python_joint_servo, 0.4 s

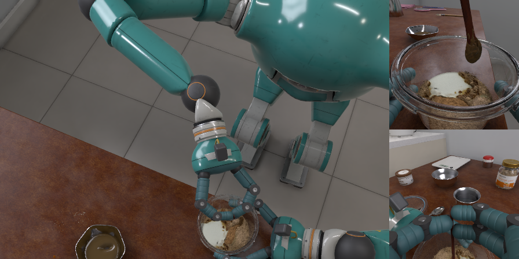R joints -29 137 87 119 -132 36 -21, 612 -35 146, 75 58 -31, 62 -78 3, 0, tips 0 -10 129, 12 5 130, -12 5 130. L joints 93 54 -32 101 -75 49 -122, 599 -35 37, 14 -94 -31, -99 -15 0, 94, tips 0 58 146, 12 -54 147, -12 -52 147. Torso joints 172. Camera 848 -16 918, -43 -17 -89, -40 92 1
right.servo_j([-0.501, 2.398, 1.521, 2.075, -2.295, 0.624, -0.374])
right.gripper.move(0.000)
right.move_thumb(0.000, -0.010, 0.129)
right.move_index(0.012, 0.005, 0.130)
right.move_middle(-0.012, 0.005, 0.130)
left.servo_j([1.616, 0.941, -0.564, 1.759, -1.310, 0.854, -2.124])
left.gripper.move(0.094)
left.move_thumb(0.000, 0.058, 0.146)
left.move_index(0.012, -0.054, 0.147)
left.move_middle(-0.012, -0.052, 0.147)
torso.move(0.172)

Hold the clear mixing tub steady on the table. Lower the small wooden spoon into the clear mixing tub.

right.servo_j([-0.589, 2.408, 1.512, 2.107, -2.469, 0.621, -0.258])
right.move_thumb(0.000, -0.007, 0.127)
right.move_index(0.012, 0.003, 0.128)
right.move_middle(-0.012, 0.002, 0.129)
left.gripper.move(0.079)
left.move_thumb(0.000, 0.050, 0.147)
left.move_index(0.012, -0.048, 0.147)
left.move_middle(-0.012, -0.047, 0.147)
